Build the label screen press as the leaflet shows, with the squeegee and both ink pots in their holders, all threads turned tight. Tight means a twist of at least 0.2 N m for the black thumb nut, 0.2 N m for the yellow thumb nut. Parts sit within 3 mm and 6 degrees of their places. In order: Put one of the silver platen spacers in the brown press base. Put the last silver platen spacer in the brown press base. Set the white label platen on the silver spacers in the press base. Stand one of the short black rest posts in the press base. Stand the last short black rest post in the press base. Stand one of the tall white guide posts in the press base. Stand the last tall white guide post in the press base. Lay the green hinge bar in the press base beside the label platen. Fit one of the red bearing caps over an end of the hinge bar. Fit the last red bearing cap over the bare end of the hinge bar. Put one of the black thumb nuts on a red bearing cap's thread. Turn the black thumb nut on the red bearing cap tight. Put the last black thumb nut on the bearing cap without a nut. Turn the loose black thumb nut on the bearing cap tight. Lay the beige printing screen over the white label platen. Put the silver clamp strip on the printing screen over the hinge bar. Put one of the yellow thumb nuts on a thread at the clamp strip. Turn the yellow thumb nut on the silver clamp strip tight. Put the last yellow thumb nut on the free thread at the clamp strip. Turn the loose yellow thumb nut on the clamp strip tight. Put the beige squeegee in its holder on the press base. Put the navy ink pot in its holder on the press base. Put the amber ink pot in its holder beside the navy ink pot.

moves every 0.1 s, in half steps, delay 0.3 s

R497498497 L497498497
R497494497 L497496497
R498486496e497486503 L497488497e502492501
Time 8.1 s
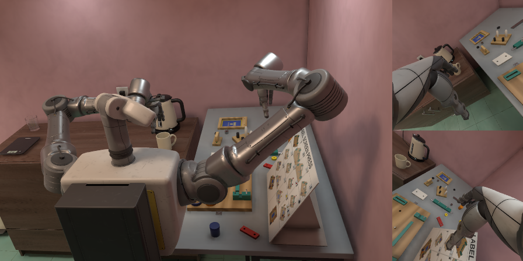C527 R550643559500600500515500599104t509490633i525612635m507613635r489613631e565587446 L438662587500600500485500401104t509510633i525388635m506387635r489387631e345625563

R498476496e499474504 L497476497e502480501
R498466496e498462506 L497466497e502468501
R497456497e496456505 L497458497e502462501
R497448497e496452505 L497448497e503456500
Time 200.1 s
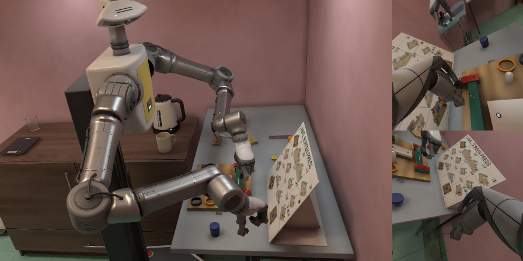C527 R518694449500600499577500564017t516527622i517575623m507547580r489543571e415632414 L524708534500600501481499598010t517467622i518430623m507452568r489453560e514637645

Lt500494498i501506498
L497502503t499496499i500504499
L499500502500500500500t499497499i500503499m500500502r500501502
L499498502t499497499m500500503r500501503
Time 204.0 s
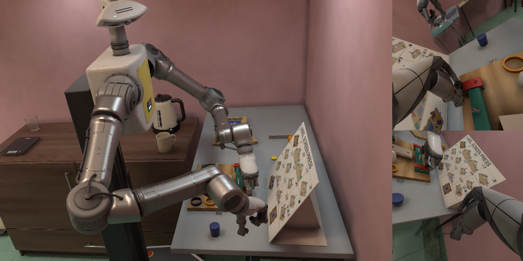C527 R518694449500600500577500564017t516527622i517575623m507547580r489543571e415632414 L525717527501600500489500599010t517468622i518430624m507453572r489454564e500660637

L496496502500576503500t499491498i501509497e555428454
L496494502500580503500t499490497i502510496
L494494501500584500500t499489497i502512496m500500499
L494496501500594500500t499488496i502513494
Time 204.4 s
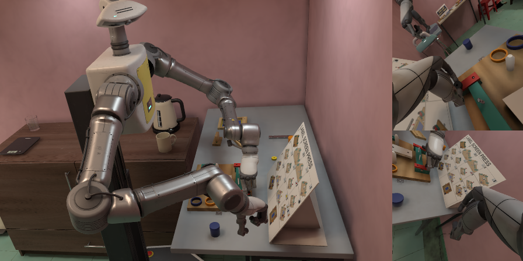C527 R518694449500600499577500564017t516527622i517575623m507547580r489543571e415632414 L525717527501600500527500596009t517467622i518430623m507452569r489454561e509650634

L496496502502600501500t500486496i503514494
L496496502502606501500t500486495
L496496502503610500500t499486495
L496496502501610498500t500486495
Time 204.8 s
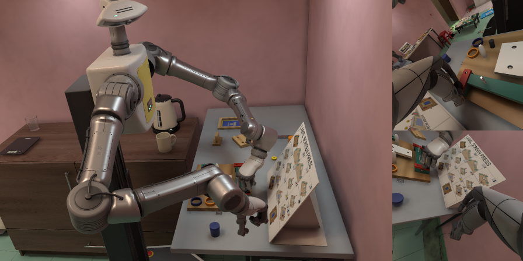C527 R518694449500600499577500564017t516527622i517575623m507547580r489543571e415632414 L525717527501600499581500559009t517466622i518431623m507452568r489454561e516640619

L496496502501610498500t500486495
L497496503503610497500t499486495e467476391
L497496503503610497500t499486495
L497498503503612497500t499486495
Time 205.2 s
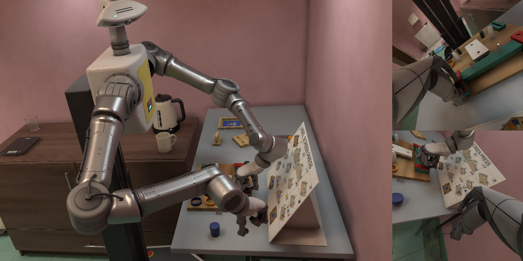C527 R518694449500600500577500564017t516527622i517575623m507547580r489543571e415632414 L525717527499600498598500481008t517466622i519431623m507452568r489454561e513635593

L497498503503600497500t499486495e486484466
L497496503501560496500t499486495
Lt499486496
Lt499486496
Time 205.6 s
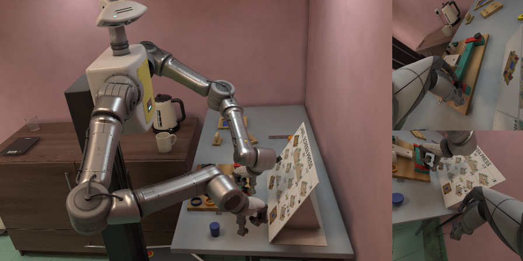C527 R518694449500600500577500564017t516527622i517575623m507547580r489543571e415632414 L524717527499600499553500415008t517466622i519431623m507452568r489454561e508632578

Lt500486495
Lt500490497i501510496
L499496502500494500500t500497499i500503499
L500494503500480500500t500501500i501500500
L499490504500442500500i500500499
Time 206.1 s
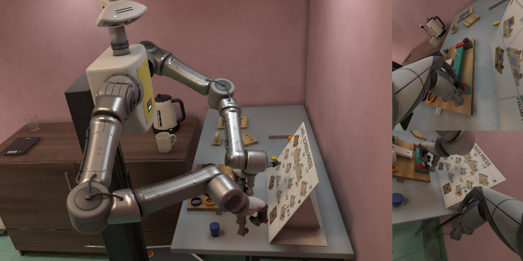C527 R518694449500600500577500564017t516527622i517575623m507547580r489543571e415632414 L525717527500600500538500407008t517466622i519431623m507452568r489454561e508630576

L499488504500408500500t500501499i500500499
L499492504499392502500i500500499e516510538
L499498504497390500500t500503500i500497500e525512561
L499498504498388499500t499505500m500501502r500501502
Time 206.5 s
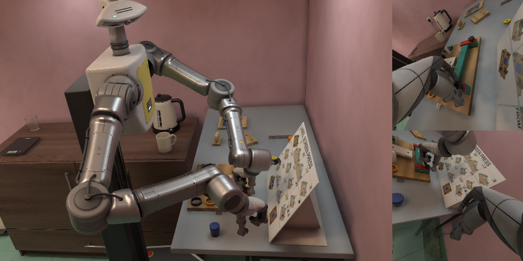C527 R518694449500600500577500564017t516527622i517575623m507547580r489543571e415632414 L525716527500600500556500417011t517468623i519429624m507452568r489454561e508631577

L496496505499388502500i499498500m500501506r500502505
L496496505499390502500i499499500m500502508r500503507e520526616
L496498505497390500500m500501508r500502507
L496498505497394500500m500500506r500501505
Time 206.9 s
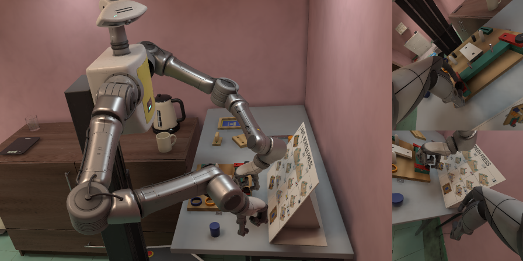C527 R519694449500600500577500564017t516527622i517575623m507547580r489543571e415632414 L525715527501600500599499485015t516470622i519427623m507452568r489454561e513634591

L495498503497400500500i499500500r500500503e493522605
L496498502496408499500
L496500502496416499500
L497500503497422500500
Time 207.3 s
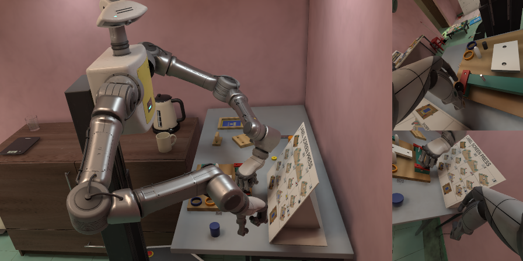C527 R518694449500600500577500564017t516527622i517575623m507547580r489543571e415632414 L525715527500600502578499562017t516473622i518426623m507454578r489457570e516639617

L497498503496424499500e451564545
L496498505497418497500
L496498505498408499500
L495498503498398499500
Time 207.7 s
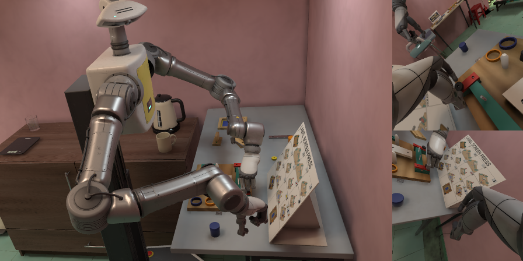C527 R518694449500600500577500564017t516527622i517575623m507547580r489543571e415632414 L525715527499600501524499597017t516473622i517426623m507453580r489457571e512645633

L495500503500392497500m500500501
L493500502501390496500
L493500499501388496500
L493500499501388496500
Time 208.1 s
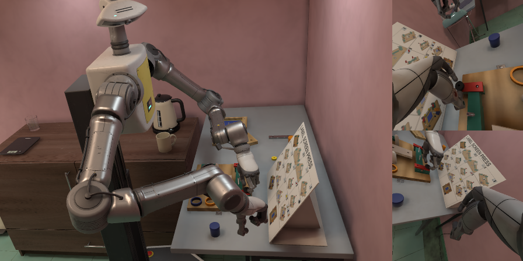C527 R518694449500600500577500564017t516527622i517575623m507547580r489543571e415632414 L525715528498600500458499591017t516473622i517426623m507453580r489457571e494666636

L493502499503388497500e445522386
L494504498503390500500e503488400
L498504499504400498500e532470415
L500500500503440497500
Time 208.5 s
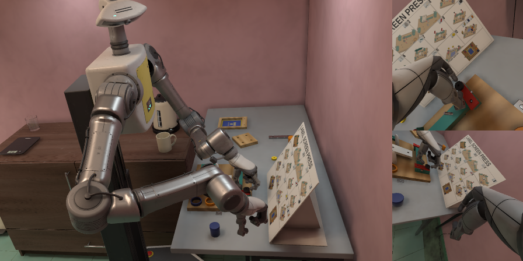C527 R518694449500600500577500564017t516527622i517575623m507547580r489543571e416632414 L524716528499600499404499530017t516473622i517426623m507453580r489457571e471683618

L499496502503480497500e510488478
hold
hold
Lt500498500i500501500
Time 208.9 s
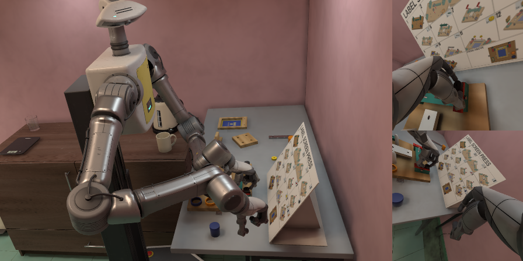C527 R519694449500600500577500564017t516527622i517575623m507547580r489543571e416632414 L525717527500600499407499464017t516473622i517426623m507453580r489457571e472680602

Lt501495501i501505501
Lt501492501i501508501
Lt500499500i500501500
Lt500498499i500503498m500500499r500500499
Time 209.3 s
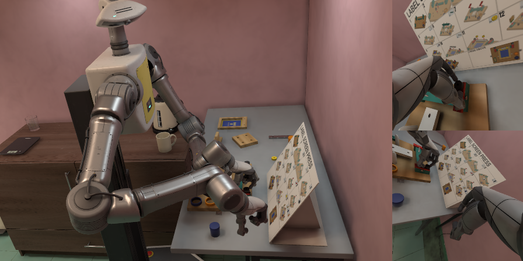C527 R518694449500600499577500564017t516527622i517575623m507547580r489543571e416632414 L524717527500600500407500462017t516473622i517426623m507453580r489457571e473679601

Lt500493497i501508496m500500497r500500497
Lt501488496i503513494m500500496
Lt500490496i502512494r500500497
L497498500500504500500t501487496i503515494m500500497r500500497
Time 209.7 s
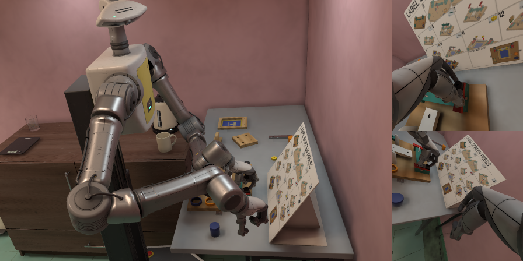C527 R518694449500600500577500564017t516527622i517575623m507547580r489543571e416632414 L524717527500600500407500462010t517468622i518429624m507453580r489457570e473679601

L497496500500524500500t501487497i502514495m500500497r500500497e535488530
L496496502500550500500t501488497m500500497r500500497e554482561
L497498503500580500500t501489496i502515494m500500497r500499497
L497496503499602502500t500493498i502511496m500500497r500499497e567464608
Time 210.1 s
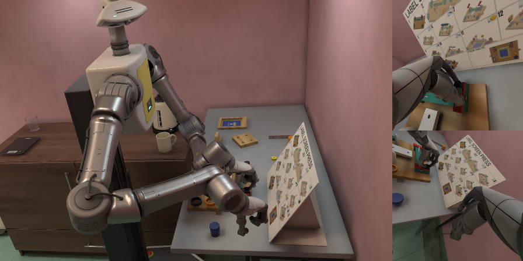C527 R518694449500600500577500564017t516527622i517575623m507547580r489543571e416632414 L524717527500600500406500466007t517465621i519431623m507453575r489457566e473679601

L499496504499612502500t500497499i501507497m500500497e569452609
L500496503499614502500t500495499i502509497m500500497r500499498
L500496503499614502500t500493498i502511496m500499497
L500496503499616502500t500491497i502512495r500498499
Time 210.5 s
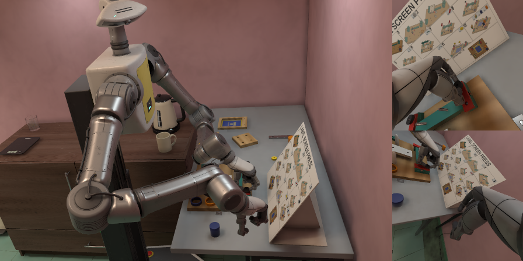C527 R518694449500600500577500564017t516527622i517575623m507547580r489543571e416632414 L525717528500600501404500529007t517465622i518430624m507453571r489456562e486674620

L502498501499614504500t501490497i502513495m500499499
L502498501499606504500t501489496i503514494e609340485
L499496502497590503500t501488496i503515494
L497496500499574504500t501488496
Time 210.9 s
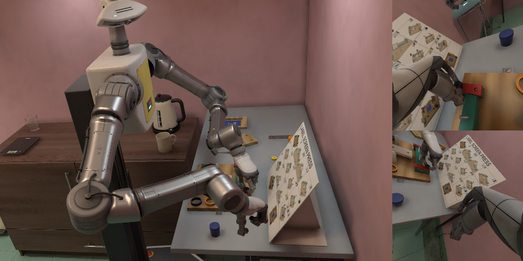C527 R518694449500600499577500564017t516527622i517575623m507547580r489543571e415632414 L525717528501600502460499592008t517465622i518430623m507452568r489454560e503657637

L496496502500558503500t501488496e545384421
L493496502500548500500t501492498i501509497
L493496502502554501500t501490497i501511495
L493496502502566501500t500495499i500507498m500499499
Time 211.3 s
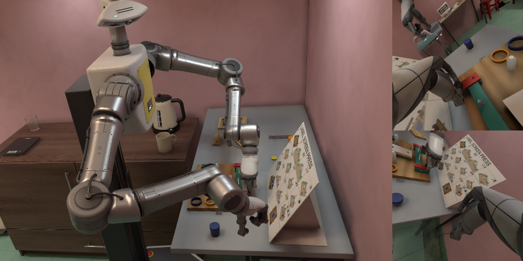C527 R519694449500600499577500564017t516527622i517575623m507547580r489543571e415632414 L526717527500600500523499597008t517466622i519431623m507452568r489453560e522625628

L493496502500582503500t500494498
L493498502502598501500t500493498i501508497
L494498501502608501500t501491497i502510495e475524387
L496498502502612501500t501489497i502511495m500500501
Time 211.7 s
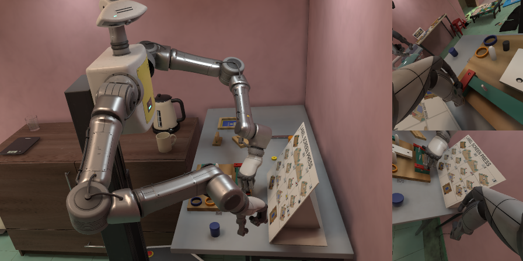C527 R518694449500600499577500564017t516527622i517575623m507547580r489543571e415632414 L525717527501600500563499578009t517467622i518431624m507451567r489453560e524621619

L497498500503614500500t501487496i502512495
L496498502501614498500t501486495i502513494
L497498503501614498500t501486495
L497498503503614497500t501486495
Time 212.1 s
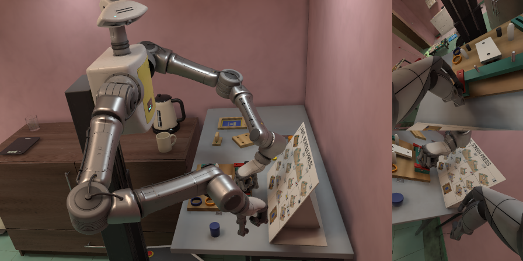C527 R518694449500600500577500564017t516527622i517575623m507547580r489543571e415632414 L525717527499600499600501508009t517467622i518432623m507451567r489453560e519628599

L496498502504614495500t501486496
L497498503503608497500t501486496
L497498503501568496500t501486496
L499498502501524496500t501486496
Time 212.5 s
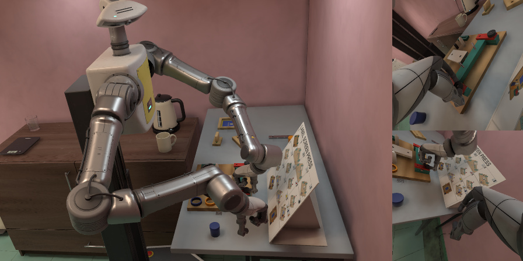C527 R518694449500600500577500564017t516527622i517575623m507547580r489543571e415632414 L525717527498600499571501430009t517467622i518432623m507451568r489453560e510628578

L499498502t501486495
Lt501486495
Lt501491498i502508497
L499496502498494499500t500497499i500503499
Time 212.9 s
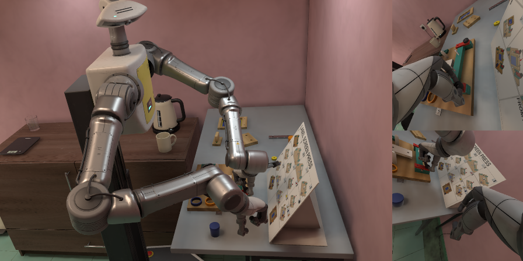C527 R518694449500600500577500564017t516527622i517575623m507547580r489543571e415632414 L524717527499600500538501407009t517466622i518432623m507451568r489453560e508627575

L499494502498482499500t500501500i500501500
L499492502500446500500i500500499
L499490502500408500500t500501500i500500499
L497492503500390500500t500501500i500500499e517510539
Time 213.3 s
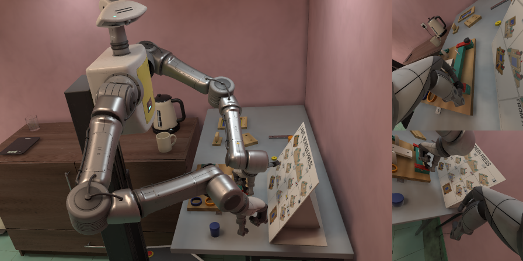C527 R518694449500600500577500564017t516527622i517575623m507547580r489543571e415632414 L525717527500600500541500409010t517467622i518431624m507451568r489453560e508627575

L499494504500386500500t500503500i500498500e528508564
L499496507498386499500t499504500m500500501
L499498507498388499500i500497500m500501505r500502505e533514612
L498498506497386500500m500501506r500503507
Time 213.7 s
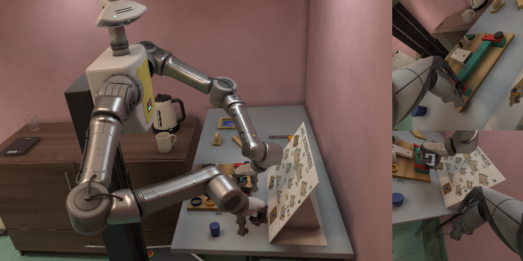C527 R518694449500600500577500564017t516527622i517575623m507547580r489543571e415632414 L525716526500600501590500456012t517468622i518430623m507451568r489453560e510629580

L496498505497388500500m500500506r500503507
L495498503497392500500m500500506r500501506e510508616
L495498503497400500500m500501505
L496498505496412499500m500501504
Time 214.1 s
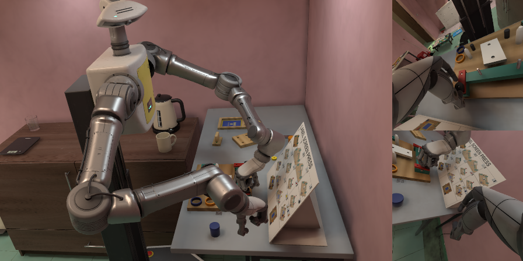C527 R518694449500600500577500564017t516527622i517575623m507547580r489543571e415632414 L525715527501600502592499539016t516472622i518426623m507452573r489456566e518632603

L496500505497424497500
L497498503497434497500
L496498502496436499500
L497500503498428499500e445590546
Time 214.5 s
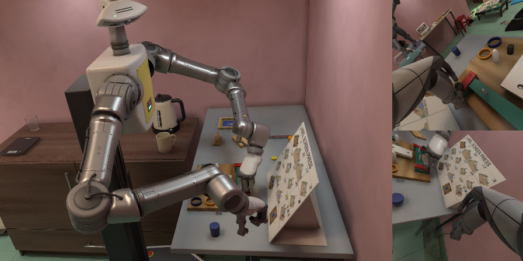C527 R518694449500600500577500564017t516527622i517575623m507547580r489543571e415632414 L525715527500600502544498590016t516472622i518426623m507453579r489457571e519633625

L498500506498416499500
L496498505498400496500
L493498505499390494500
L492498501501386496500
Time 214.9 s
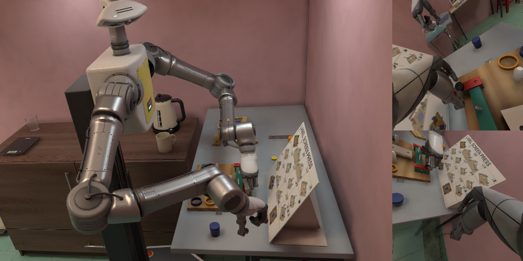C527 R518694449500600500577500564017t516527622i517575623m507547580r489543571e415632414 L525715527499600501492498600016t516472622i518426623m507453580r489457571e513643636

L493500499501386496500e400592417
L493502499501386496500
L493502499501384496500e419546381
L494504498503384497500e454514378
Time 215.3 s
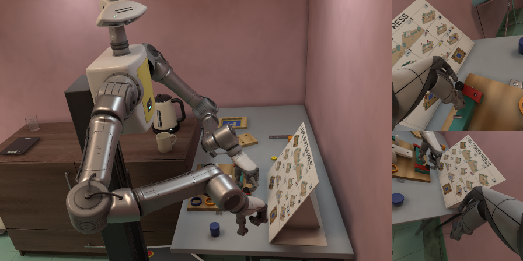C527 R518694449500600499577500564017t516527622i517575623m507547580r489543571e415632414 L525715528498600500422498562016t516472622i518426623m507453580r489457571e491670632

L497504497504394498500e503482394
L498502499505434497500e520476437
hold
L497496503501496498500
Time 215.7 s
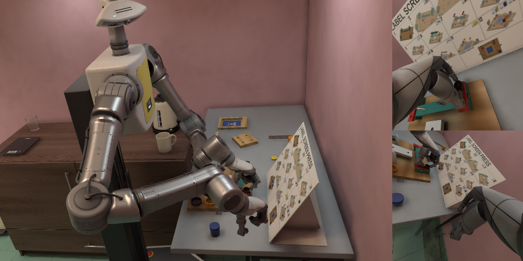C527 R518694449500600500577500564017t516527622i517575623m507547580r489543571e416632414 L524717527498600499402498481016t516472622i518426623m507453580r489457571e474680610

hold
L496496502
hold
hold
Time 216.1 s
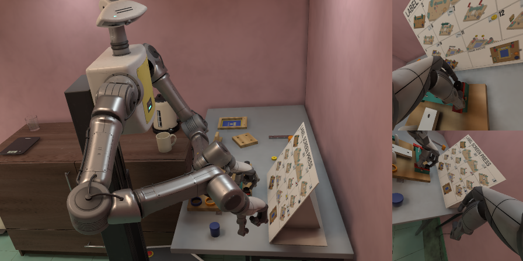C527 R519694449500600500577500564017t516527622i517575623m507547580r489543571e416632414 L524717527500600500408500462016t516472622i518426623m507453580r489457571e477678602

L500498500
L500498500
hold
hold
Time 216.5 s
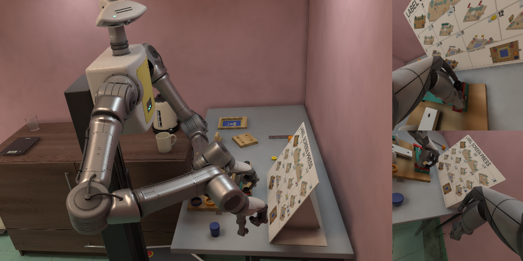C527 R518694449500600500577500564017t516527622i517575623m507547580r489543571e416632414 L524717527500600500408500462016t516472622i518426623m507453580r489457571e477677602

Lt500499500i499501500
Lt501495500i500504500
Lt502492500i501508500
Lt501495500i501504500
Lt501496500i500499500
Lt500497499i500504498
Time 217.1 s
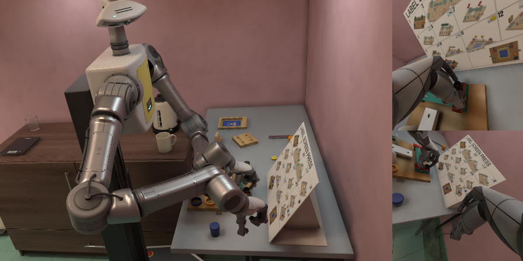C527 R518694449500600500577500564017t516527622i517575623m507547580r489543571e416632414 L524717527500600500407500462014t516471622i518427623m507453580r489457571e477677602

Lt500492497i501510496m500500497r500500498
Lt501487496i503515494r500500497
L499498502500504500500t501487496i503515494m500500496r500500497
L497498503498522499500t501487496m500500497r500500497e532488531
L496498505498546499500t501486495m500500497r500500497e552480560
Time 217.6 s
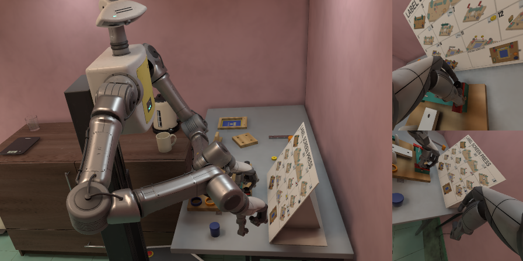C527 R518694449500600500577500564017t516527622i517575623m507547580r489543571e416632414 L524717527500600500408500462008t517466622i518430623m507453578r489457570e477677602

L498498506500576500500t501487495m500500497r500500497
L498498506500598500500t501487496m500500497r500499497e565462601
L498496506499606502500t501487496m500500497r500499497
L501496506499608502500t501487496m500500497r500499497
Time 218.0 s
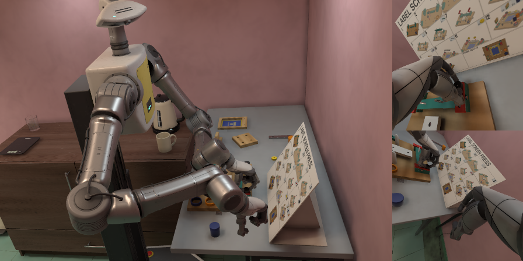C527 R518694449500600500577500564017t516527622i517575623m507547580r489543571e416632414 L524717527500600500401500486007t517465622i519431623m507453574r489457566e483675609

L502496504499608502500t501487496i502515494m500500497
L503496505499608502500t501487495m500499497r500499498
L505496504499610502500t501487495
L505498504499606502500t501487495r499498499e597350494
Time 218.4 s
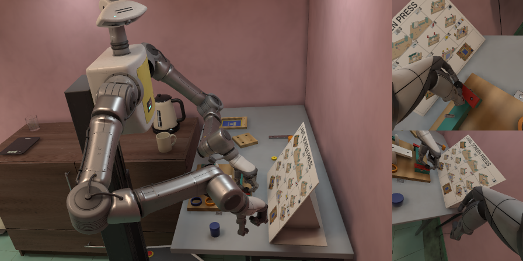C527 R518694449500600500577500564017t516527622i517575623m507547580r489543571e416632414 L525717527501600501420500561007t517465622i519431623m507452570r489455562e497665630

L503496503497594503500t501487496
L502496501497578503500t501487496
L502496501499556502500t501487496i502514494
L499496502500536500500t501486495e529382403
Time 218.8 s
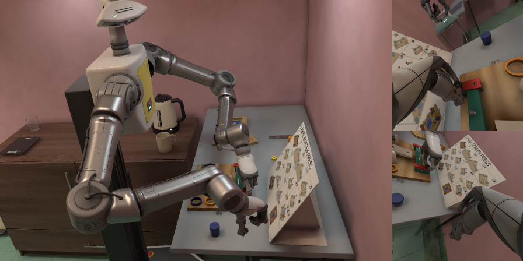C527 R518694449500600499577500564017t516527622i517575623m507547580r489543571e415632414 L525717528501600501488499599008t517465622i519431623m507452568r489454560e515640636

L500498503501528498500t501486495e512420418
L499498502501530498500t501486495
L494496501501540498500t501487496e493542502
L496496502502556501500t501487495
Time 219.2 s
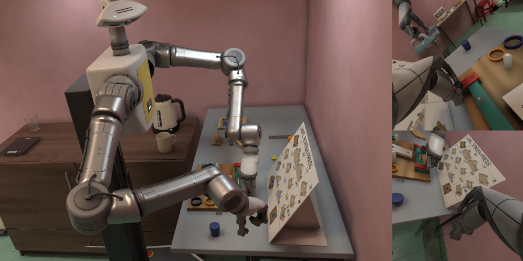C527 R518694449500600500577500564017t516527622i517575623m507547580r489543571e415632414 L525717527500600500526500596008t517465622i518431623m507452568r488453560e526611619

L496496502500572503500t501486495e481582485
L497496500500590503500t501487495
L496496499502602501500t501487496e474544407
L496496499502606501500t501487495
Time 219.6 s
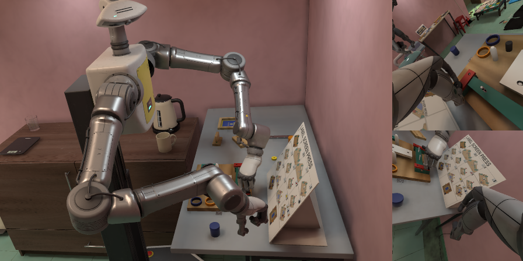C527 R519694449500600499577500564017t516527622i517575623m507547580r489543571e416632414 L525717527501600500558499582008t517465622i518430623m507452568r488453560e525615617

L496498499501608498500t501487495
L496498499501608498500t501487495
L496496499503608500500t501486495e448524389
L496498499504608498500t501486495
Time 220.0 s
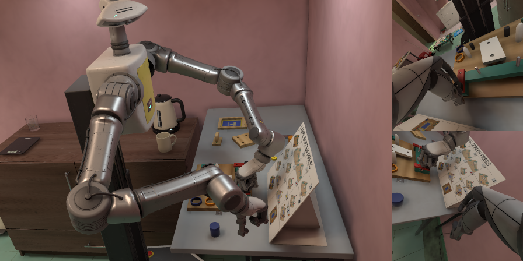C527 R518694449500600500577500564017t516527622i517575623m507547580r489543571e415632414 L525717527500600499598500519008t517465622i518431623m507452568r488453560e520625601

L494498501503608497500t501486495
L496498502503608497500t501486495
L496498502501600498500t501486495
L496498502501560498500t501486495
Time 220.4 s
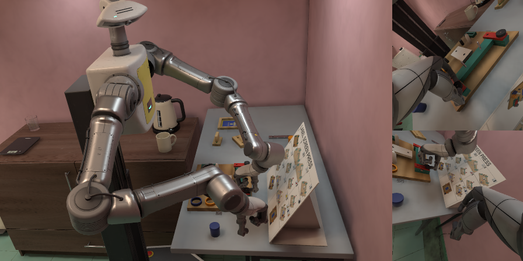C527 R518694449500600500577500564017t516527622i517575623m507547580r489543571e415632414 L525717527500600499582500442008t517465622i518431623m507452568r488453560e511629581

Lt501486495
L496498502t501486495
Lt501486495
Lt501490497i502510496
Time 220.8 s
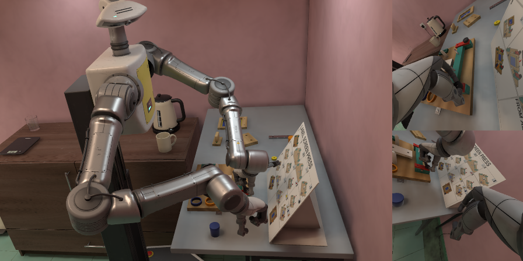C527 R518694449500600500577500564017t516527622i517575623m507547580r489543571e415632414 L525717527500600500538500407008t517466622i518431623m507452568r488453560e509628576

L496496502501494498500t500497499i500503499
L496494502500480500500t500501500i499500500
L497492503498442499500i500499500e500502500
L499490502498404499500t500501500e507504516
L500492503500390500500i500499500e514510540
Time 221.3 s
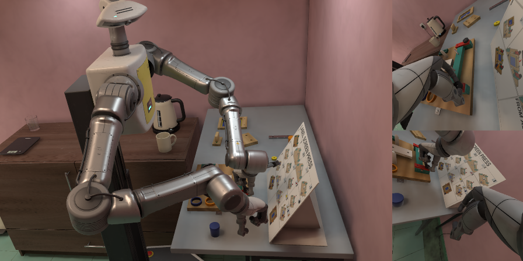C527 R518694449500600500577500564017t516527622i517575623m507547580r489543571e415632414 L525717527500600500539500408009t517466622i518431623m507452568r488453560e508628575

L501496506499386502500t499503500i499497500e527512565
L501496506497386500500
L498496506497386500500t500504500i500498500m500501505r500502504
L496498505497386500500m500502508r500501505e528514622
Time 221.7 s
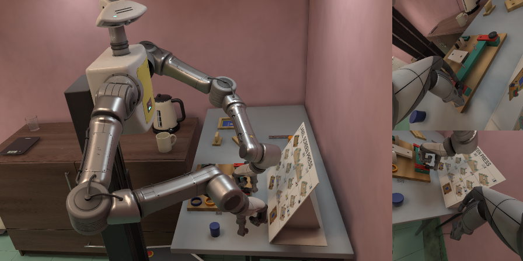C527 R518694449500600500577500564017t516527622i517575623m507547580r489543571e415632414 L525716526501600500585499448011t517468622i518429624m507452568r488453560e511629580

L496496505497388500500m500502508r501501506
L496496505497392500500m499500507r501501506
L497498503496400499500r500501505e505500599
L497500503496414499500m500499503r500501504
